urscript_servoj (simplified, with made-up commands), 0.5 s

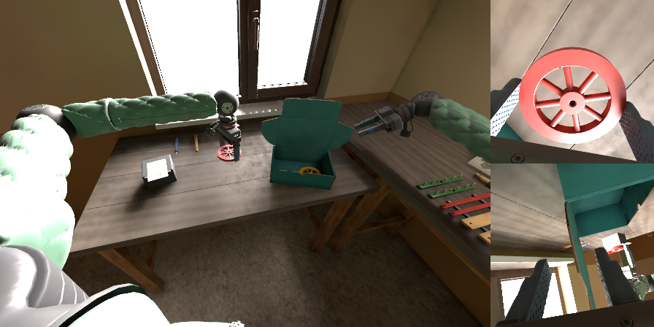R joints 74 47 -71 79 130 -76 -72, 888 -235 202, -13 81 -57, -99 -13 4, 46. L joints 82 57 -84 117 85 -91 23, 683 260 133, 0 0 -100, 61 80 0, 99. Torso joints 587. Base. Head 17 42. Camera 143 25 602, 70 22 -68, 29 -96 0
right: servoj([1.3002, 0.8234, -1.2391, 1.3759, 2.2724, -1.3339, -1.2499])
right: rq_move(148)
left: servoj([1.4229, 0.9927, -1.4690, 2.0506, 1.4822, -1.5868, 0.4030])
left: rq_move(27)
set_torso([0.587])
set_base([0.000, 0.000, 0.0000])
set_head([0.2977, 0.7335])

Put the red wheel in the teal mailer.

right: servoj([1.2991, 0.8250, -1.2388, 1.3786, 2.2721, -1.3319, -1.2505])
left: servoj([1.4309, 0.7201, -1.4715, 1.9226, 1.4663, -1.6094, 0.5439])
left: rq_move(47)
set_torso([0.589])
set_base([0.000, 0.000, -0.0005])
set_head([0.2961, 0.7332])
